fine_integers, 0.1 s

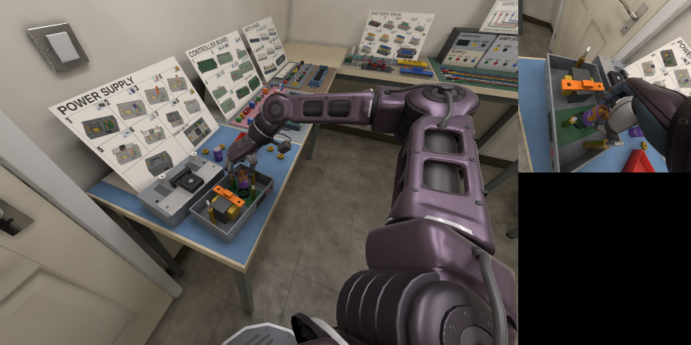R 464 -195 94, 0 0 -100, 35 94 0, 24, tips 13 20 104, 19 57 105, 6 57 106, -8 33 51, -17 33 46. Base. Head -31 46. Camera 120 -44 483, 60 -36 -72, -51 -86 0
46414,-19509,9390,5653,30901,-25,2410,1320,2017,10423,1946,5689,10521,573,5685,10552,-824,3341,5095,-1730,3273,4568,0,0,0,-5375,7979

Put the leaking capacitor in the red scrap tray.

47787,-20396,14546,6256,30789,-11,914,1421,3618,10024,1896,4940,10321,472,4787,10252,-824,3341,4895,-1714,3270,4475,-1,-4,-3,-5368,7980
